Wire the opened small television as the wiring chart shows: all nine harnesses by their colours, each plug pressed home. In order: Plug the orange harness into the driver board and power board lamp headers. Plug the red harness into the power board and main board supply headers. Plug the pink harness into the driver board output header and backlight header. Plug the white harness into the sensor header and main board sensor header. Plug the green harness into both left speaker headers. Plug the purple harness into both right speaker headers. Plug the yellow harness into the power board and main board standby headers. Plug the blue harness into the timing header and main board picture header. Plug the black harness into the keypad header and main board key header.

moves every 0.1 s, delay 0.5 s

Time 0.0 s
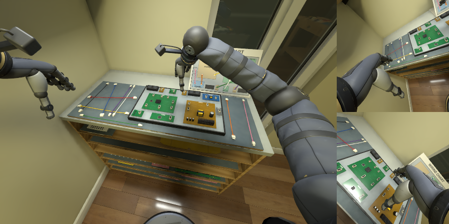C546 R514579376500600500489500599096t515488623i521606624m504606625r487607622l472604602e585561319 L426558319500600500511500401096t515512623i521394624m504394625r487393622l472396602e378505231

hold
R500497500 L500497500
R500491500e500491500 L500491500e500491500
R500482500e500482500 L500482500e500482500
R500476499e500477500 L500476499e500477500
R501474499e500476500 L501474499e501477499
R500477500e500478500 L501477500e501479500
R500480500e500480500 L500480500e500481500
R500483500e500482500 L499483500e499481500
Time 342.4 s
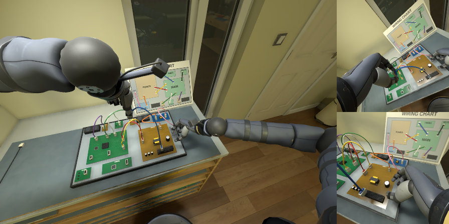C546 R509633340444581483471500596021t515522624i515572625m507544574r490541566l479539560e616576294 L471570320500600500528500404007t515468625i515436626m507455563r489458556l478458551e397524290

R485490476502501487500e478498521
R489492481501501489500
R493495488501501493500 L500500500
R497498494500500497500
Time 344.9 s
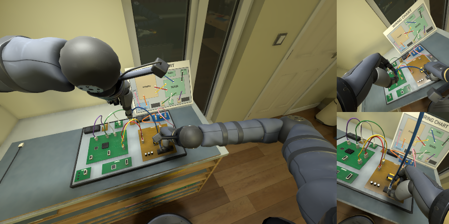C546 R493630325468594489473502596010t515529625i515564626m507544574r490541566l479539560e597581309 L471570320500600500528500404007t515468625i515436626m507455563r489458556l478458551e397524290

Rm500500497
Rm500500497r500500497l500500498 Lt500491497i501509497m500500501
R500498500m500500497r500500497l500500498 Li501509498r500500501l500500501
R500497500 Lt501492498i501508498m500500502
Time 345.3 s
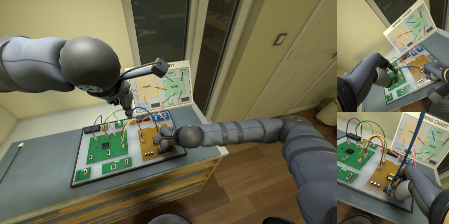C546 R493630325468594489473502596008t515530624i515562625m507544571r490541563l479539557e596581309 L471570320500600500528500404007t515468625i515436626m507455563r489458556l478458551e397524290

R500496500m500500497r499501498l500501498 Lr500500502l501501501
R500497500 Lt501493498m500500502l501501501
R500498500
Rm500501498r500501499l500501499 Li501508498l500500501
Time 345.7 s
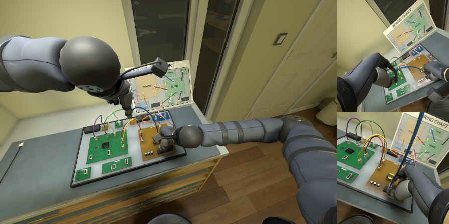C546 R493630325468594489473502596008t515530624i516562625m507544567r491540559l479540554e596581309 L471570320500600500528500404007t514468624i515436626m507455563r490458556l478458551e397524290

hold
Lm500500501r500501501
Ri501490497r500501499
B500500501
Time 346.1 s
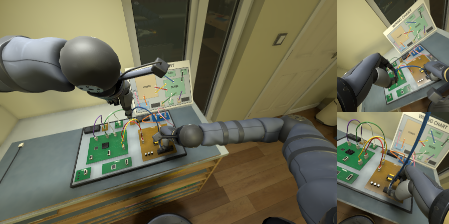C546 R493629325468594489473502596008t515530624i516562625m507544564r490541557l479540552e597580309 L471570320500600500528500404008t514468624i515436626m507456565r490458558l478459553e397524290

B500500510
B500500527
B500500545
R497499499 L497500499 B500500556
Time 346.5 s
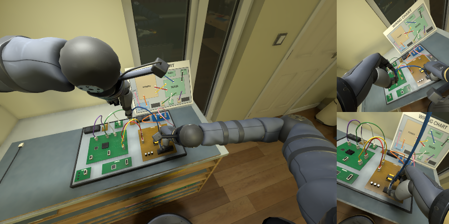C546 R493629325468594489473502596008t515530624i516562625m507545562r490542556l478541551e597580309 L471570320500600500528500404008t514468624i515436626m507456566r490459559l478459553e397524290

L496500499 B500500560
R498500500 B500500557
B500500546
R502500500 B500500529
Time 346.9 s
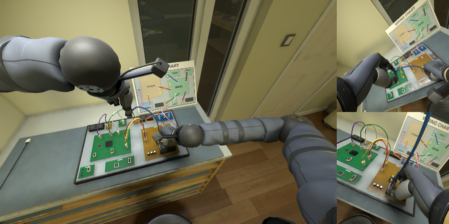C546 R493629325468594489473502596008t515530624i516562625m507545562r490543556l478541551e596580309 L471570320500600500528500404008t514468624i515436626m507456566r490459559l478459553e396524290

L503500500
R503500500 L503500501
hold
hold
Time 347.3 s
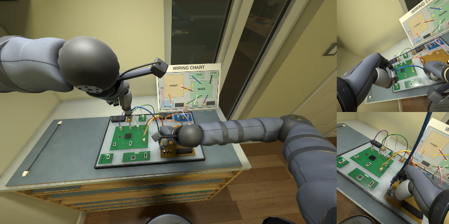C546 R493629325468594489473502596008t515530624i516562625m507545562r490543556l478541551e597580309 L471570320501600500528500404008t514468624i515436626m507456566r490459559l478459553e397524290

hold
R498500499 L496504502500501498500
R497501499500502499500 L494510505501501496500
R495502499499503498500 L488520510501502493500
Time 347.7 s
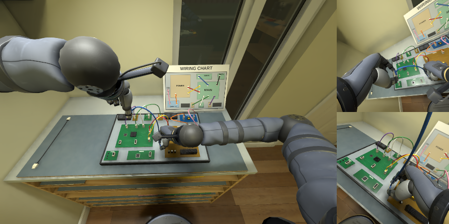C546 R493629325468594489473502596008t515530624i516562625m507545562r490543556l478541551e596580309 L471570320500600500528500404008t514468624i515436626m507456566r490459559l478459553e397524290

R493503498499504498500 L482529515502504490500
R491504498499505497500 L477537520502505487500
R489505497498506497500 L475541522502505485500t501491498i501509497
R490505497498507497500 L475544523503505484500i501511497m500500499r500499499l501500499e465539462
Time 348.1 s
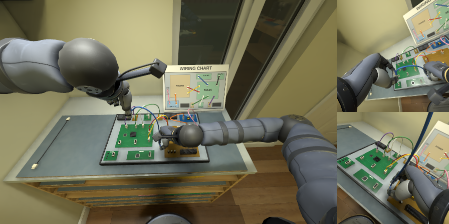C546 R492629325469594489475503597008t515530624i516562625m507545562r490543556l478541551e595580309 L469573322504600501527500404008t514468624i515436626m507456566r490459559l478459553e394527289

R491505497499507496500 L475544523503505484500t502489497i502512497m500500498r500499498
R491505496499506496500 L475543523503506484500t502487497i502512497r500499498l500499498
R490505497498506497500 L475544523503506484500t502486496i502513496m500499498r500499498
R490505497498506497500 L474545523503505484500
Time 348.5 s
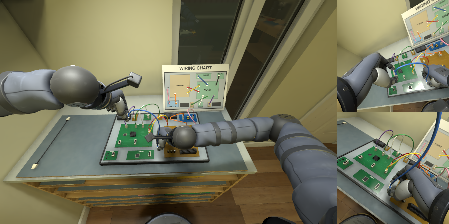C546 R489631324471595489481505598008t515530624i516562625m507545562r490543556l478541551e589583312 L462587329521598502520498402007t514468624i515436626m507456566r490459559l478459553e380543279

R490504497499506497500 L475544523503505485500
R491504497499506497500 L477540521503504486500t501487496r500500499e499511495
R493504498499505497500 L481533519502504487500e501507501
R495502498499503498500 L486523514502503491500
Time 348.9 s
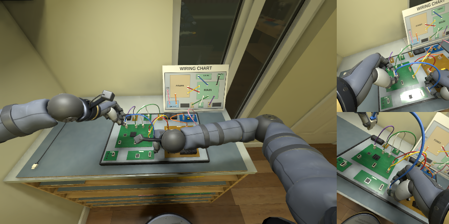C546 R485633323475596490491508599008t515530624i516562625m507545562r490543556l478541551e580586314 L452606339543590502511497401007t515468625i515436626m507455564r490457557l478458551e370557264

R497501499499502499500 L491514509502501495500
L496506504
Lt501491498i501510498
Lt501494498i501507498r500500501l501500501
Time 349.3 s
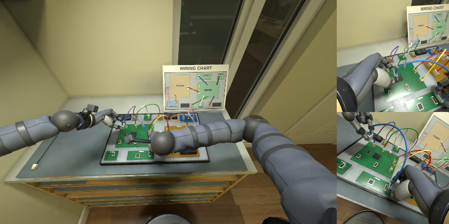C546 R481635322479597490500510599008t515530624i516562625m507545562r490543556l478541551e572588315 L443623348561579500503498400007t515468625i515437626m507455563r490457556l478458551e369562261

Lt501493498m500501502r500501502l501501502
Lr500501502
Lm500501503
L500499500
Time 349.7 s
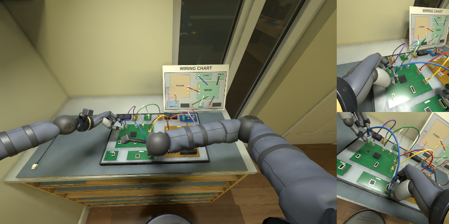C546 R480635321479597489502511599008t515530624i516562625m507545562r490543556l478541551e570588316 L441627350565576501502500400008t515468625i515436626m507455563r490457556l478458551e370565261

R499499500501499501500 L500495498500499501500
R497498501501497502500 L499489496499498503500
R495496503501493503500 L497479492498497507500
R493494505502490505500e509492502 L496470488498495511500
R490493506503488507500 L495462485498493513500r500500501l500500501
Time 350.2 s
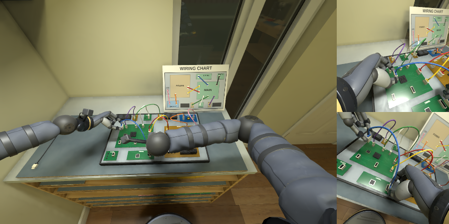C546 R480635321479597489502511599008t515530624i515562625m507545562r490543556l478541551e570588315 L441626350564576501502500400008t515469624i515436626m507456566r490458558l479459553e370564261

R488492507503487507500 L494458484497493515500t501491498i501509498e495479491
R486492508503487507500 L493456483496493515500t501490498i501510498m500499499r500500499l500500499
R484492509503487507500 L494456483496493515500t501489497i502511497m500499498r500499498
R477494512502490506500 L494457483496493516500t501488496i502513496m500499497r500499498l500499498
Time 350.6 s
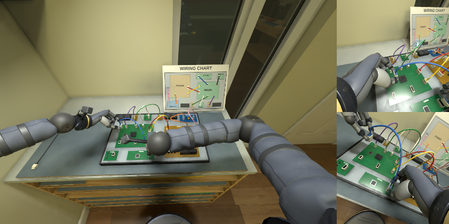C546 R478634323476596489492509599008t515530624i515562625m507545562r490543556l478541551e572586316 L440618347557582503507498400008t515469624i515436626m507456566r490458558l479459553e368560258

R471495514501493504500 L495456483496493516500t501487496i502514496r500499498
R465498516501496503500 L495456484496493516500
R463500518501497502500e468497505 L494458484496493515500i502513496e509474512
R468502516e471497504 L495462485496494514500
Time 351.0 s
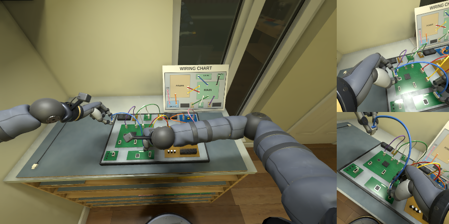C546 R472631326469594488475504597008t515530624i515562625m507545562r490543556l478541551e575584316 L436602341540592505518497402007t515468625i515436626m507456566r490458558l478459553e366552255

R477502512501499501500e479499502 L496467486496495512500
R488502507t502511497 L498476490497497509500
R496500503 L500485494497498506500
Lt501489497i502511497
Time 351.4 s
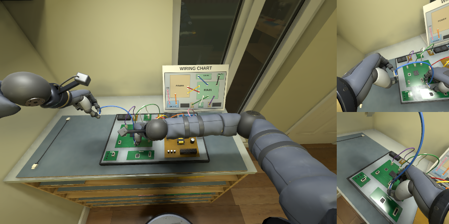C546 R457629333465593486464501593008t515530624i515562625m507545562r490543556l478541551e564584318 L432581333515599504531499405008t515468624i515437626m507455563r490457556l478458551e368543259

R500500500 Lt501492498i501508498
Lt501494499i501507499m499501501r500500501l501500501
Lt501493498i501507498m499501502r500501502l501501502
Lm500501503
